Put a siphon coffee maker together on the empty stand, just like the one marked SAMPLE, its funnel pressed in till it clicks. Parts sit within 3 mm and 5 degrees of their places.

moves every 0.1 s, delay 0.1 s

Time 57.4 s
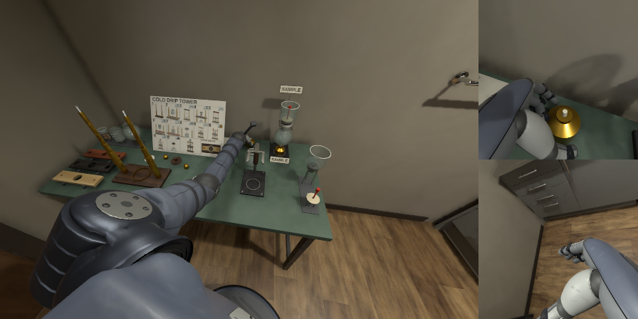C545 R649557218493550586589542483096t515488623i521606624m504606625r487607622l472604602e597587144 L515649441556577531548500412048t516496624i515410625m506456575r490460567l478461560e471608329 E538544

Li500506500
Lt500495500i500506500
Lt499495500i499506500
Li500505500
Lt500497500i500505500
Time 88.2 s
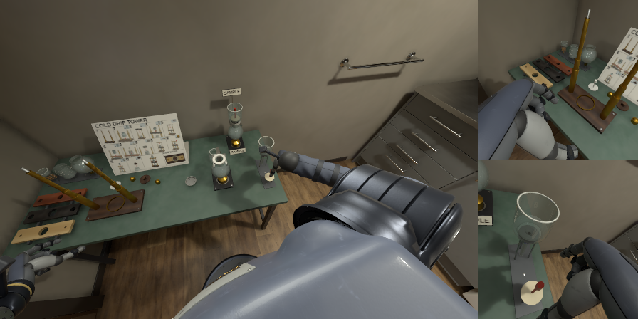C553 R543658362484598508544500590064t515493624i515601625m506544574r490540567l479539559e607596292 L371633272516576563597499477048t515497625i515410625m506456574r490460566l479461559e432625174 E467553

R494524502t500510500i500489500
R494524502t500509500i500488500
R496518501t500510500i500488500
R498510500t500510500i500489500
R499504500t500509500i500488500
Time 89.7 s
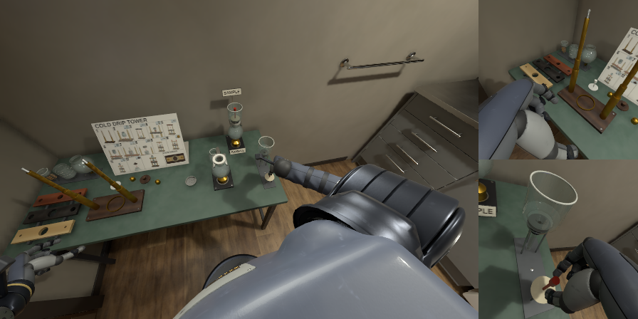C553 R540669363484598508544500590008t515528625i516560626m506544574r490540566l479539559e601604290 L371633272516576563597499477048t515497625i515410625m506456574r490460566l479461559e432625174 E467553

Rt500506500i501494500
Rt500507499i501493499
Ri501494498
Rt501511496i502489495m500500497r500500497l500501498
Rt502517494i503484493l501500497
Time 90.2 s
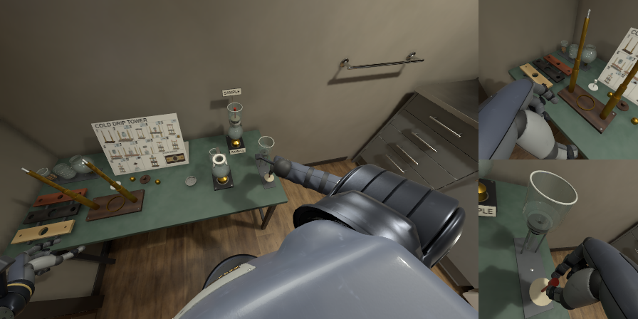C553 R540669363484598508544500590004t515532625i516557626m506544574r490540566l479539559e601604290 L371633272516576563597499477048t515497625i515410625m506456574r490460566l479461559e432625174 E467553

Ri503483493m500500497r500500497l501501497
Rm500500497r500500497l501501498
Rt502516495m500500497r500500497l501501498
Rm500500497r500500497l500500498
hold
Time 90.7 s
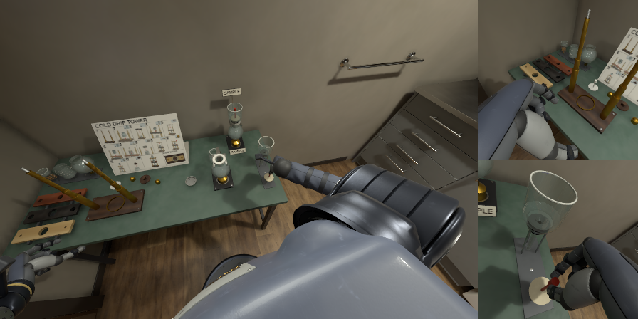C553 R540669363484598508544500590002t515533624i518556626m506544569r490540562l479540555e601604290 L371633272516576563597499477048t515497625i515410625m506456574r490460566l479461559e432625174 E467553

Rt503516495m500500497r500501497l500500498
R500495500
R500487500e505492506
R500475500m500500497r500501498l500501498
R501463501
R500454504
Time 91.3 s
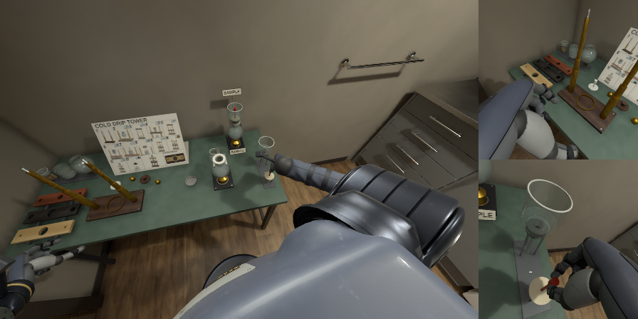C553 R540664363484598508544500590002t515533624i518556626m506544565r490541558l479540553e603601292 L371633272516576563597499477048t515497625i515410625m506456574r490460566l479461559e432625174 E467553

R499450509499500499500t504516495m500501499r500501499l500501499e507480518
R498449515e503480523
R497450520e499482525
R497455520499500499500r499501499
R497463518
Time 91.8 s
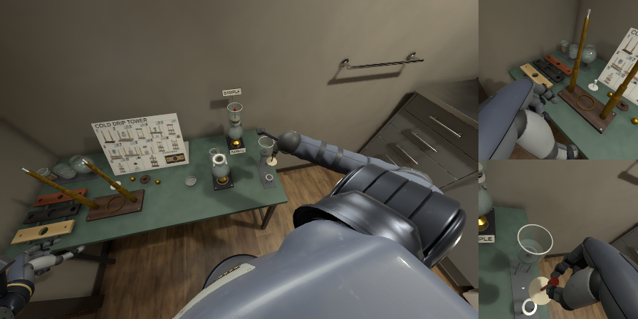C553 R539635370485599507544500590003t516533625i518556626m506545563r490542556l478542551e605589304 L371633272516576563597499477048t515497625i515410625m506456574r490460566l479461559e432625174 E467553

R498472515
R498479512
R497480516
R495477525
R493480532499499499500
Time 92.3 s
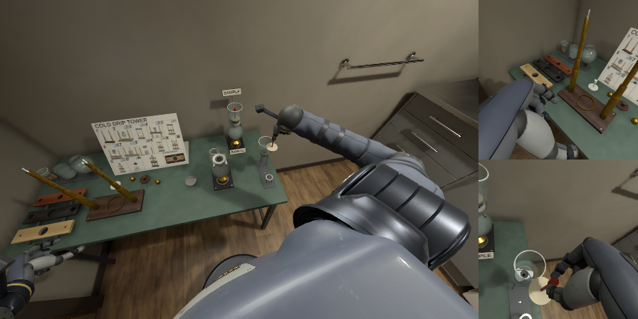C553 R538622377486599507544500590003t516533625i518556626m506545563r490543556l478542551e603587310 L371632272515576563597500477048t515497625i515410625m506456574r490460566l479461559e432625174 E467553

R492491535
R493507530500500500500
R496522519
R498534508
R500540501e498512492
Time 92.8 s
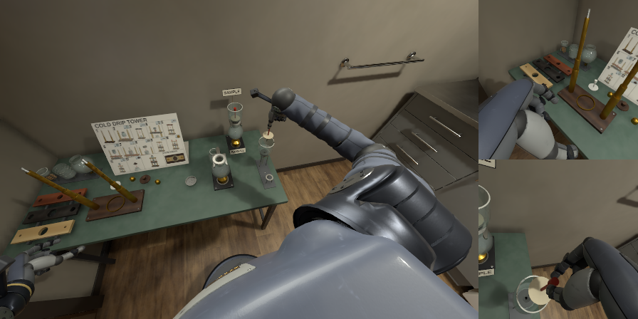C553 R535621393486599505544501590003t516533625i518556626m506545563r490543556l478542551e593590318 L371633271516576563597499477048t515497625i515410625m506456574r490460566l479461559e432625174 E467553

R500536499t504517495e499509492
R500526500e498508494
R500515500e498505497
R500507499
hold
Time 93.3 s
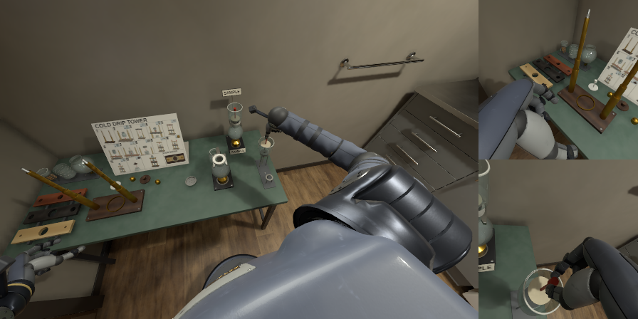C553 R534637393486599506543501590003t517533625i518556626m506545563r490543556l478542551e592595315 L371633272516576563597499477048t515497625i515410625m506456574r490460566l479461559e432625174 E467553

hold
R500499500t502514495i501485494
Rt501509497i500490497
R500500500t500507498i499492498
R500505500500500499500m500500501r500500501l501500501
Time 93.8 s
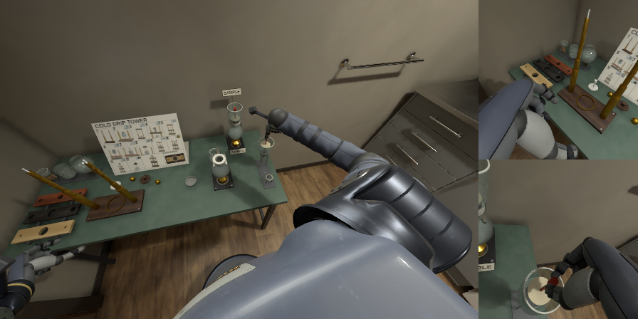C553 R534638393486599506544501590003t518533625i517556626m506545563r490543556l478542551e592596315 L371633272516576563597499477048t515497625i515410625m506456574r490460566l479461559e432625174 E467553

R500512499500500498500i501491497
R500516499t499508498
R500517500500500499500
R500517500
R500516499
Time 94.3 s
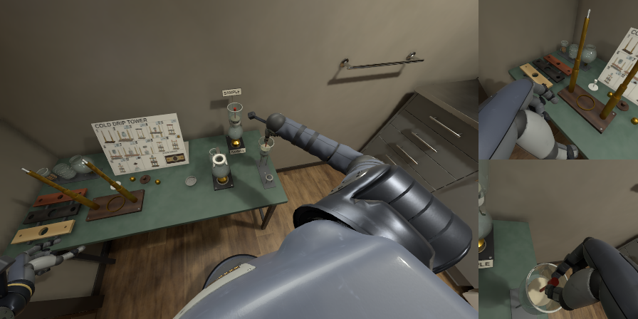C553 R535644393488599506544500590004t517532625i516556626m506545564r490543557l478542552e591598314 L371633272516576563597499477048t515497625i515410625m506456574r490460566l479461559e432625174 E467553

R500513499
R500509500
R500504500
hold
hold
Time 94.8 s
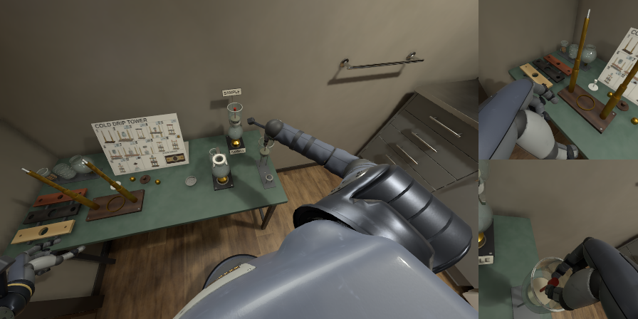C553 R535650393489599506544500590004t517532625i516556626m506545564r490543557l479542552e590600313 L371633272516576563597499477048t515497625i515410625m506456574r490460566l479461559e432625174 E467553

Rt499506498i501494498
R500500500t499502499i500498499
Rt500499500i500501500
Rt501498500i500502500
Rt501497500i500503500
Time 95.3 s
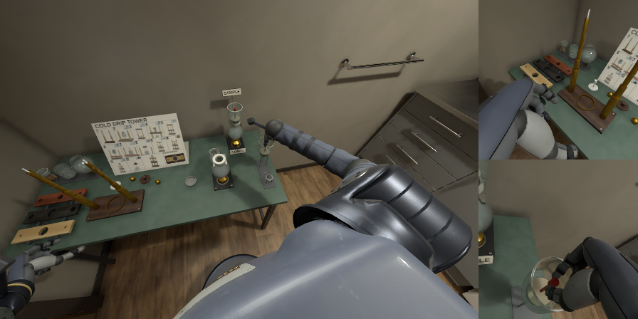C553 R535650393489599506544500590006t517530625i516557626m506545564r490543557l479542552e590600313 L371633272516576563597499477048t515497625i515410625m506456574r490460566l479461559e432625174 E467553

Rt500496500i499504500
Rt499494500i499509500m500500502r500500503l500500502
Rt498498500m500497505r500500504l501498505
Rt498500500m500499504r500499503l500499503
Rt499502500m500498505r500499502l501498505
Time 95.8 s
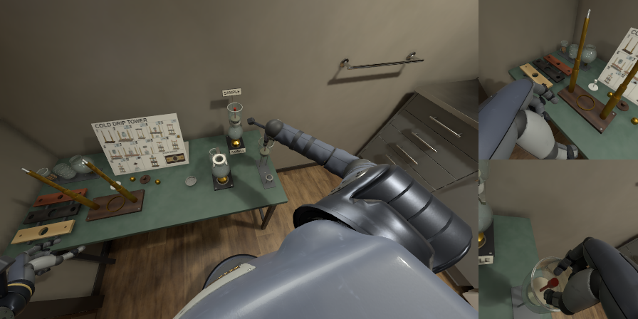C553 R535650393489599506544500590015t516525625i515566626m506543567r490542560l479541555e590600313 L371633272516576563597499477048t515497625i515410625m506456574r490460566l479461559e432625174 E467553

Rm500499504r500498504l500499504
Rl500498503
Rm500500502r500499503l500500502
Ri500499499m500501502r500500502
hold
R500499500
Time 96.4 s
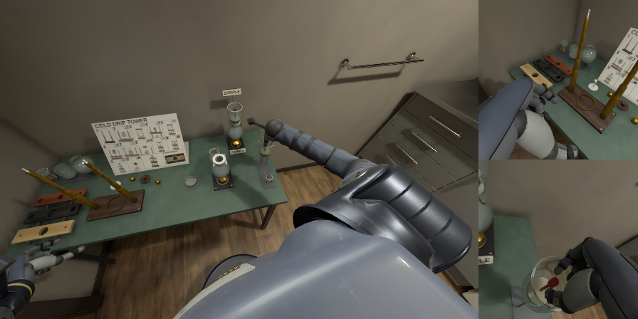C553 R535650393489599506544500590013t516527625i515566625m506542572r490540565l478539559e590600313 L371633272516576563597499477048t515497625i515410625m506456574r490460566l479461559e432625174 E467553

R500492500m500501501
R500484500m500501501
R501477499500501501500
R502475498501502502500t500498500i500503501
R504481496503502504500e513490497
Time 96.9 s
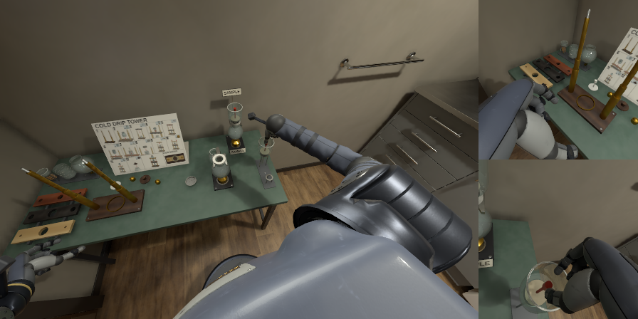C553 R535642393488599506545500590013t516527625i515566625m507543574r490540566l479539560e591598314 L371633272516576563597499477048t515497625i515410625m506456574r490460566l479461559e432625174 E467553

R507491493504503507500t500496499i500504500
R510498491507506510500t500496500i500504500
R512503489508507512500t500498500i500502500
R513505487509507513500t500495500i500505500
R513505487509507514500t500497500
